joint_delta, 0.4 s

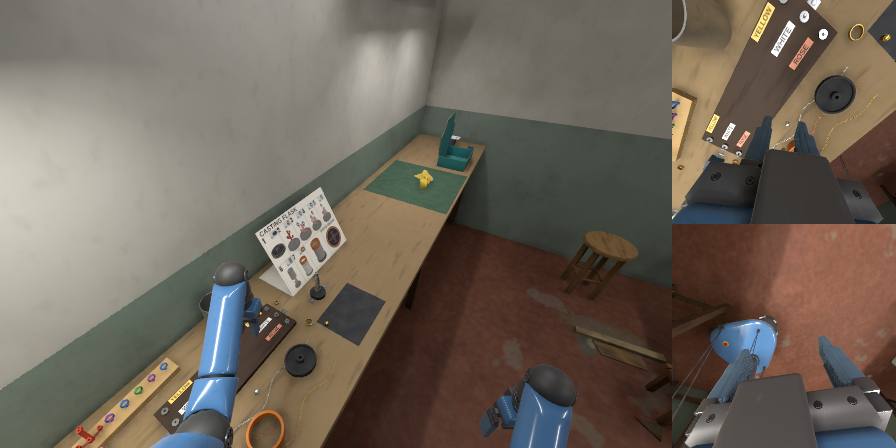R joints 33 -1 111 0 -110 -33, 368 -403 121, 0 0 -100, 0 -100 0, 94. L joints 5 26 85 0 -111 -12, 581 261 183, 0 0 -100, -13 -99 0, 34. Torso joints 830. Base. Camera 118 1 911, 80 1 -60, 2 -100 0

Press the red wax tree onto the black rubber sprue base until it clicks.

L610444561497496346500 B500500500
